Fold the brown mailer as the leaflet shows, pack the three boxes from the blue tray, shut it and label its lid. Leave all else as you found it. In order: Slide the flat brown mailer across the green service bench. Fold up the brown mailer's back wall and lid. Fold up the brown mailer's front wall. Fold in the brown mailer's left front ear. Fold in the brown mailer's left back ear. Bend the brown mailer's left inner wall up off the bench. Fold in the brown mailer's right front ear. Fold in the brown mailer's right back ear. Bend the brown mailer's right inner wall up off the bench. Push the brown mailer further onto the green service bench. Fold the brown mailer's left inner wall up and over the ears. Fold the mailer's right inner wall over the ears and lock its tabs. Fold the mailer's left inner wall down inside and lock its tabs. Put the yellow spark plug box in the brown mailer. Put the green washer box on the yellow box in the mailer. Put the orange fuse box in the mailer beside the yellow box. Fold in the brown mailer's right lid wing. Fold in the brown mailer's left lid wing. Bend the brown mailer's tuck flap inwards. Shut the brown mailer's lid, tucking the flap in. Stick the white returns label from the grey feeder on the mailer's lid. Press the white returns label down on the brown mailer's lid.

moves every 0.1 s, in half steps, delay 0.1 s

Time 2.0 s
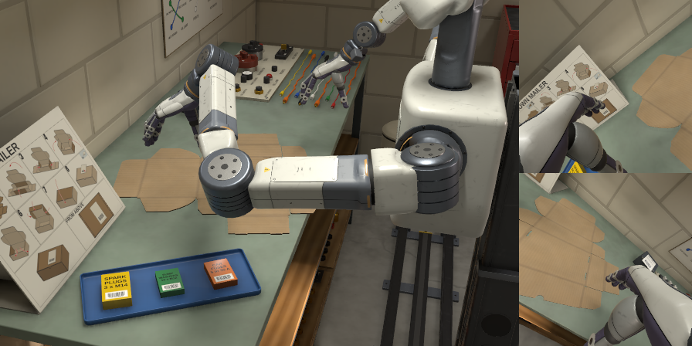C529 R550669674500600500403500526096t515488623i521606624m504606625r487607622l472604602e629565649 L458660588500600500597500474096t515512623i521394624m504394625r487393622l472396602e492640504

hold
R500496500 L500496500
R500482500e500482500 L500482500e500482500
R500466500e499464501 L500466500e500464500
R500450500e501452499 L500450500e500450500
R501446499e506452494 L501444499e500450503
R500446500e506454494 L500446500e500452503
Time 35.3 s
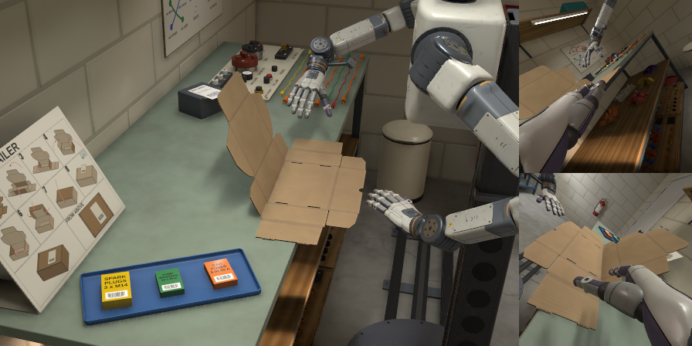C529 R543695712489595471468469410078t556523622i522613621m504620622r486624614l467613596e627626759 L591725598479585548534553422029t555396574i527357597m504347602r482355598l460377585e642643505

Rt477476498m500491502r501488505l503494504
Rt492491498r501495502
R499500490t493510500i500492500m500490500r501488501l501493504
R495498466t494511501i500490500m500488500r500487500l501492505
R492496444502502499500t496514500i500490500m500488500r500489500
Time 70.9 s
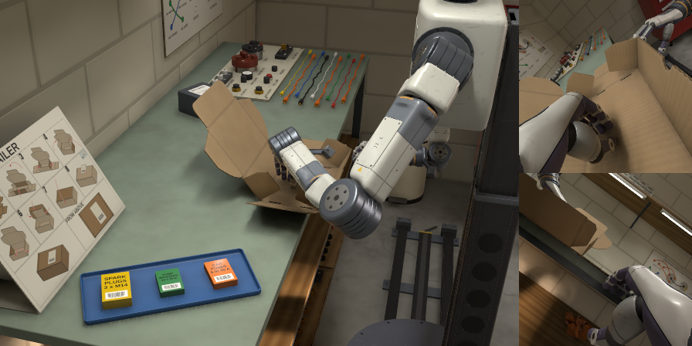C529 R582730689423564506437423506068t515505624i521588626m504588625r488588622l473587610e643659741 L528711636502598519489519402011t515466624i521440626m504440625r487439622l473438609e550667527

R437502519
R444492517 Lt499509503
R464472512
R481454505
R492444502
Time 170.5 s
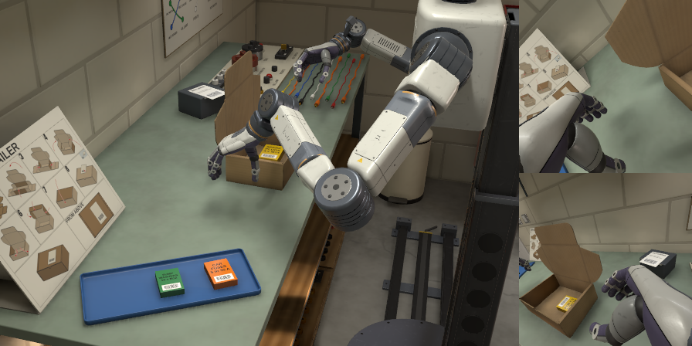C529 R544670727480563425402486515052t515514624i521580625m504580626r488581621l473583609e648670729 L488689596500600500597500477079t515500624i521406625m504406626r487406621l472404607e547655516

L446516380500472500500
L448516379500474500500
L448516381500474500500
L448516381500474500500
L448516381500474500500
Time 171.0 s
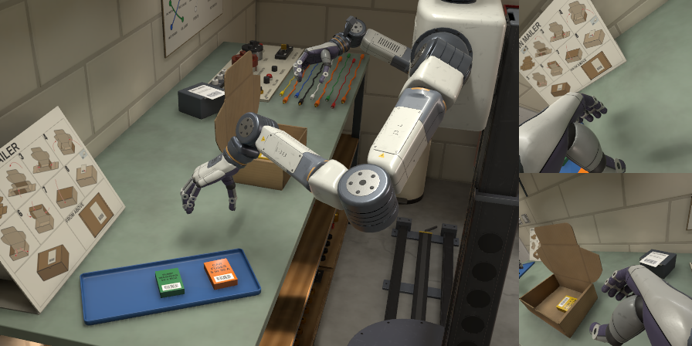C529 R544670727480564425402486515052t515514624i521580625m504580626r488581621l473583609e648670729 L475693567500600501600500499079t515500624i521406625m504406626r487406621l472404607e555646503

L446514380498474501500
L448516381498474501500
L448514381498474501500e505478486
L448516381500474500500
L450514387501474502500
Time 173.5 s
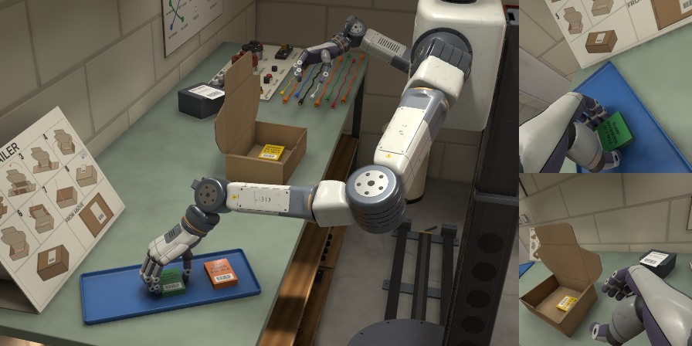C529 R544670727480564425402486515052t515514624i521580625m504580626r488581621l473583609e648670729 L458712527500600500596500529047t515487625i521425626m504425626r487425622l473426609e557647502

Lt500495500i500502500m500501500r500501500l500502500
Lt500486499i500504499m500501499
Lt501479497i500509498m500502498
L500484500i500509498m500504498r500503500
L500454500t501481497i500511498m500507499l500501500
L501416502
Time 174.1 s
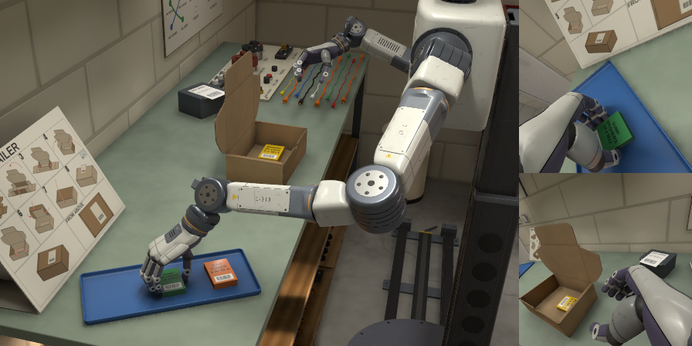C529 R544670727480564425402486515052t515514624i521580625m504580626r488581621l473583609e648670729 L458710527500600500596500529045t516485624i521425625m504425625r487425622l473429609e557645501

L502386508500502500500t500482497r501504499
L513388534500508500500
L531418570500516500500e499468488
L546456604500522500500e497488497
L552480621500526500500
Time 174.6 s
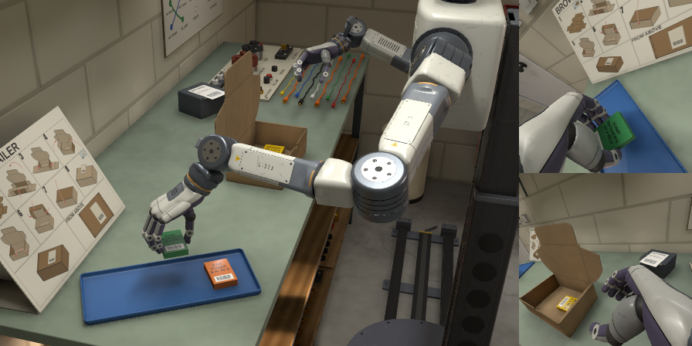C529 R544670727480564425402486515052t515514624i521580625m504580626r488581621l473583609e648670729 L462687537500600500598500522045t516485625i521425625m504426626r488427621l473429609e557637497

L553492625502526499500
L554496626501528498500
L554498626501528498500
L557498630499528498500
L556496628500528500500
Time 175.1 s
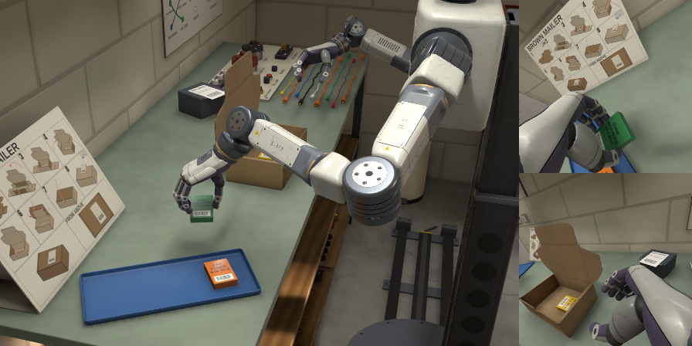C529 R544670727480564425402486515052t515514624i521580625m504580626r488581621l473583609e648670729 L476685568500600500600500499045t515485624i521425625m504425626r488429621l473429609e553645504

L556498626500528500500
L553498625502526499500e464540559
L554498628502526499500e461540570
L552496627500522500500e459540581
L550496629500518500500
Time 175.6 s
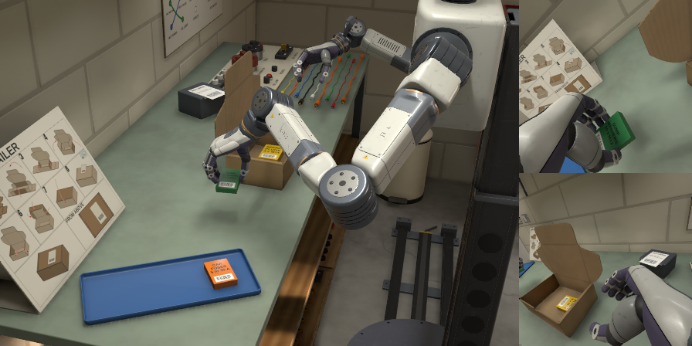C529 R544670727480564425402486514052t515514624i521580625m504580626r488581621l473583609e648670729 L489685599500600500597500476045t515485624i521425625m504425626r488429621l473429609e544656520

L545498631499512498500
L541500632
L539498634
L539498632e471522627
L541498632e478514628
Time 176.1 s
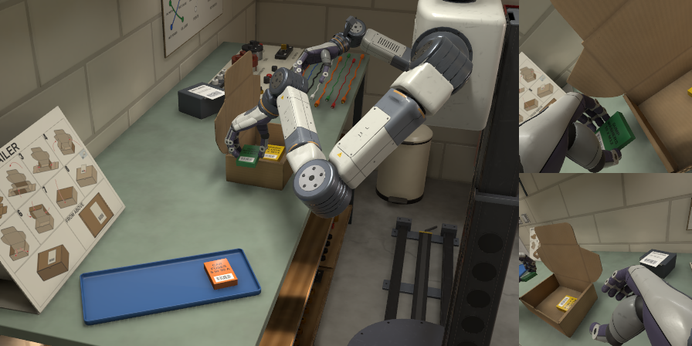C529 R544670727480564425402486514052t515514624i521580625m504580626r488581621l473583609e648670729 L500684632501600500595499469045t515485624i521425625m504425626r488429621l473429609e535665550

L540498630501500502500e488508627
L539498634e497502631
L539498632e504496627
L537514625e513496614
L533540609e522502593
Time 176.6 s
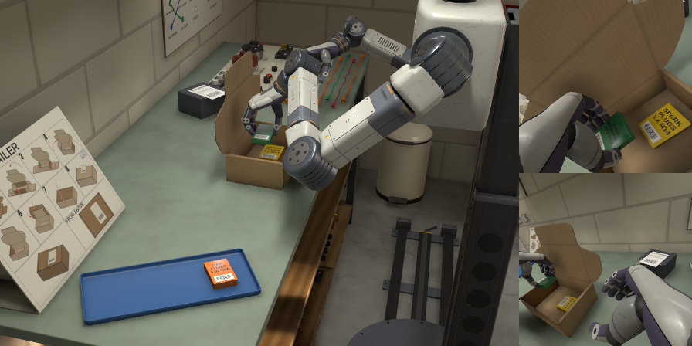C529 R544670727480564425402486514052t515514624i521580625m504580626r488581621l473583609e648670729 L510684665500600500595500469045t515485624i521425625m504425626r488429621l473429609e534665582

L523568579e528512559
L513590540e530522519
L504592509
L499578498
L499550496
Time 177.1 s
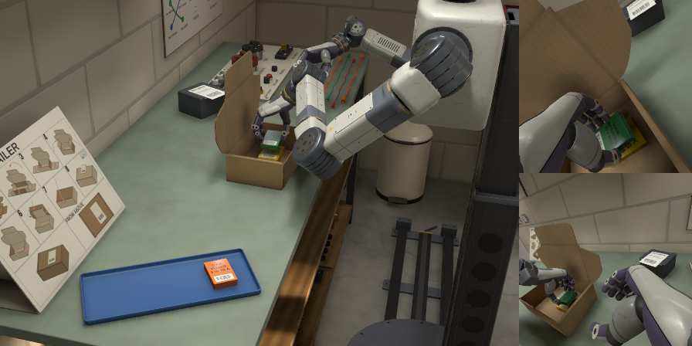C529 R544670727480564425402486515052t515514624i521580625m504580626r488580621l473583609e648670729 L514702678500600499595500469045t515485624i521425625m504425626r488429621l473429609e541669588

hold
L501514496
hold
hold
Lt500486498i500508499m500505498r500499501
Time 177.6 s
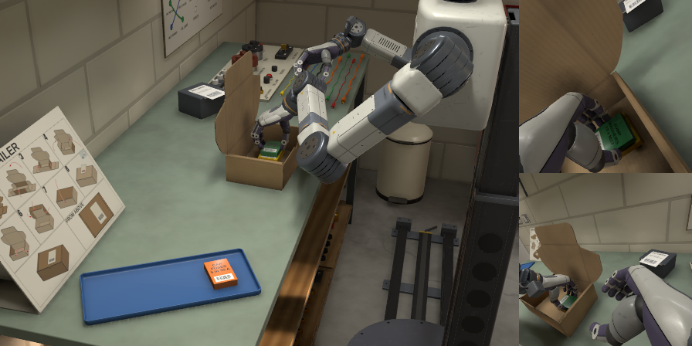C529 R544670727480564425402486515052t515514624i521580625m504580626r488581621l473583609e648670729 L514705679498600500595502469045t516485625i521425625m504426626r488430620l473429609e541670588

L498508494t500495500i500503500m500502500r500500501
L498504494t500501500i500499500m500499500r500499500l500499500
L498492494t500503500i500497500m500497500r500497500l500496500
L498446494t500505500i500495500m500495500r500494500l500494500
L495402489t500515499i500483499m500482499r500483502l500478498e472472503
L486398456i500483500m500482500r500481502l499478497e462474475
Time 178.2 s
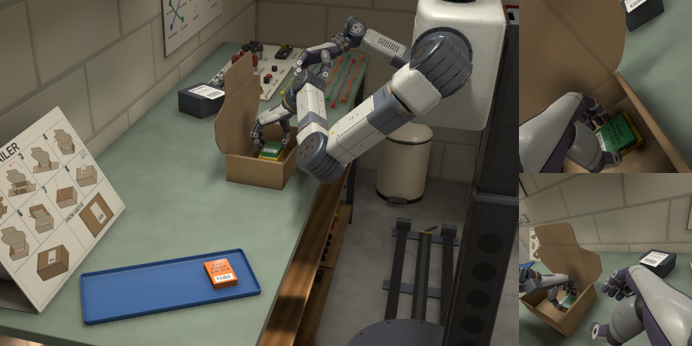C529 R544670727480564425402486515052t515514624i521580625m504580626r488581621l473583609e648670729 L514698678499600500595500469054t516490625i521421626m504421626r488425620l473424609e539667588

L474430416t500509500r499483501e466486434
L462464386e476500401
L459488374l500499500e488502383
L459502368e498502372
L460502370r500499500e504496373
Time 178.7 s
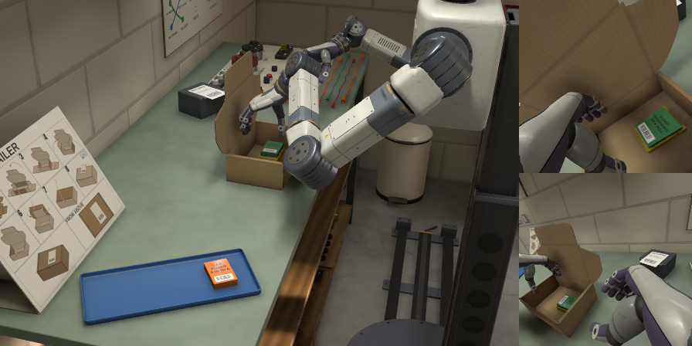C529 R544670727480564425402486515052t515514624i521580625m504580626r488581621l473583609e648670729 L506686654500600500595500469082t515502625i521405626m504405626r487405621l472404606e534666565

L460502372e511490375
L460504370500496500500e519484375
L465508367500488500500e528480379
L473512364499482498500
L480516367499476498500
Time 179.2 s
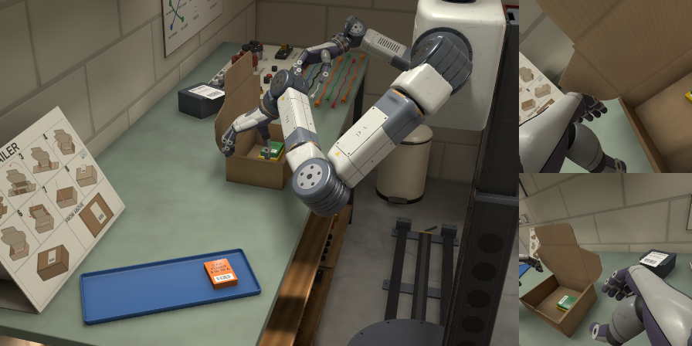C529 R544670727480563425402486515052t515514624i521580625m504580626r488581621l473583609e648670729 L497687622500600500597500474082t515502625i521405626m504405626r487405621l472404607e539662534

L480518367500474500500
L482518368500472500500
L481518366498472501500e551454404
L481516366498472501500
L480516367500472500500
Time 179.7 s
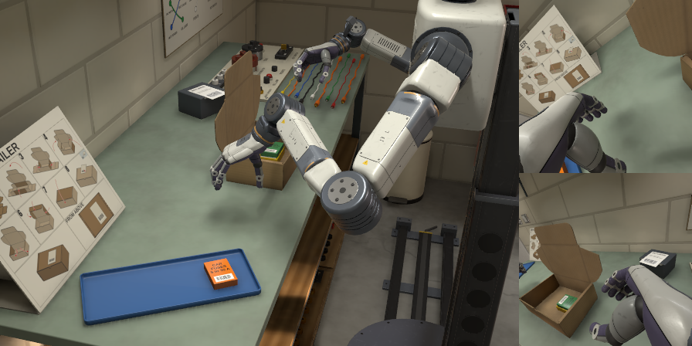C529 R544670727480563425402486515052t515514624i521580625m504580626r488581621l473583609e648670729 L492691589500600500600500496082t515502625i521405626m504405626r487405621l472404607e552653510

L481518366500472500500
L481518366500472500500
L481518366498472501500
L481518366498472501500
L481518366500472500500e530418457
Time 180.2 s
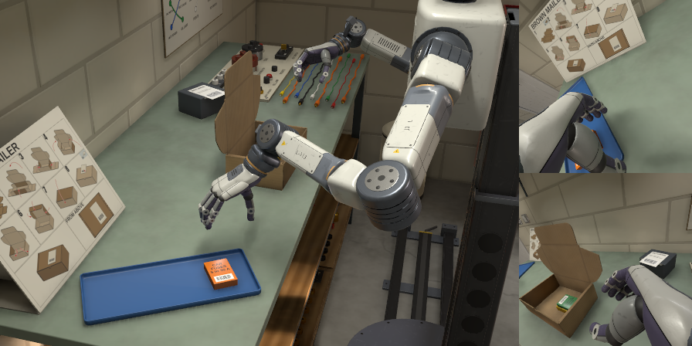C529 R544670727480563425402486515052t515514624i521580625m504580626r488581621l473583609e648670729 L487696556500600500598500520082t515502625i521405626m504405626r487405621l472404607e564637494

L482516375500474500500
L488508416
L496504468500494500500
L499500496
hold
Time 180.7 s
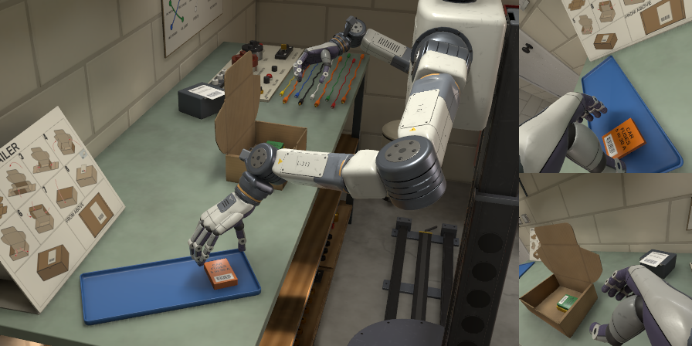C529 R544670727480564425402486515052t515514624i521580625m504580626r488581621l473583609e648670729 L484698535500600500594500534082t515502625i521405626m504405626r487405621l472404607e567626489

hold
hold
L501526502t500496500i500504500m500504500r500505500l500503501
L501550502
L501560502i500504500m500504500r500505500l500502501
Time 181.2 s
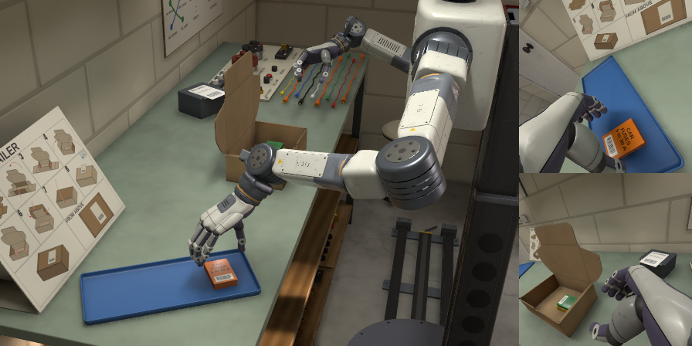C529 R544670727480564425402486515052t515514624i521580625m504580626r488581621l473583609e648670729 L484701535500600500594500534078t516500625i521407626m504407626r487407621l472406607e567629490

L500550500t499496500i500504500m500504500r500505500l500510502
L500536500i500505500m500505500r500505500
L502524499t500497500m500505500r500505500l500507501
L500514500t500497500i500504500m500505500r500505500l500504500
L500508500t500497500i500505500m500505500r500505500l500504500
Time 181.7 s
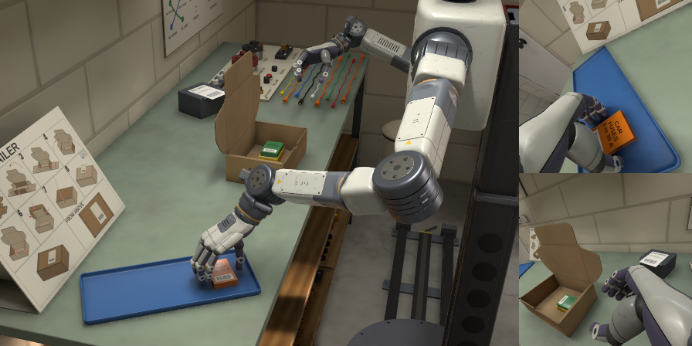C529 R544670727480564425402486515052t515514624i521580625m504580626r488581621l473583609e648670729 L485711535500600500594500534066t515495625i521414625m504413626r487415621l473416610e567635492

Lt500497500i500505500m500505500r500505500
Lt500497500i500505500m500505500r500505500l500504500
Lt500496500i500505500m500505500r500505500l500504500
Lt500496500i500505500m500506500r500505500
Lt500496500i500505500m500506500r500505500l500504500
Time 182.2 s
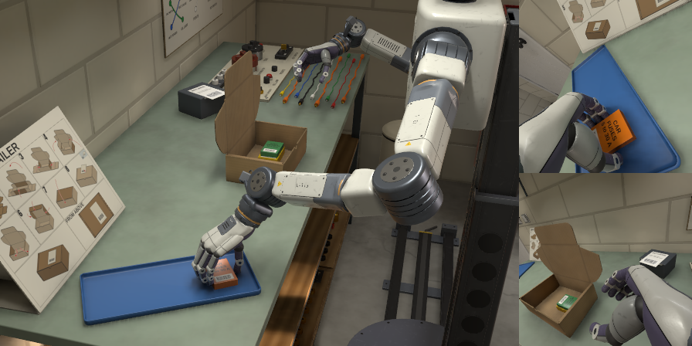C529 R544670727480564425402486515052t515514624i521580625m504580626r488581621l473583609e648670729 L484712535500600500594500534054t515490625i521421626m504421626r487422621l473423609e568635492

Lt500495500i500505500m500506500r500505500l500504500
Lt500500499i500502500m500506500r500505500
Lt500497500m500501500r501500500l500503500
Lt500489499i500504499m500501499r500501500
L500486500t500481498i500508498m500502498r500501500
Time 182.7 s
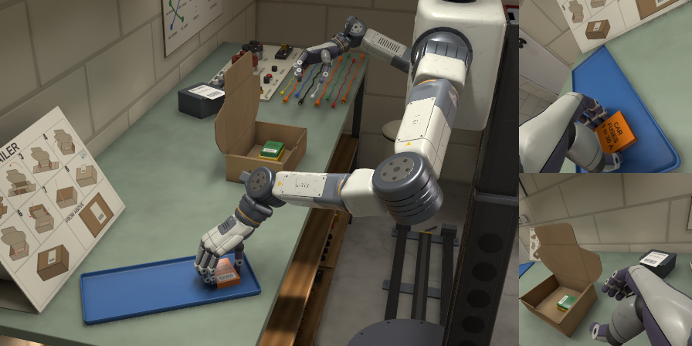C529 R544670727480564425402486515052t515514624i521580625m504580626r488581621l473583609e648670729 L484712535500600500594500534049t515490624i521425626m504426626r488427622l473428609e568635492

L500456500t500480497i500509498m500504498
L499418502i500511498m500506498r500503499l500501500
L500390506m500507499
L506390531500504500500l500501500
L514414569499510498500m500506499
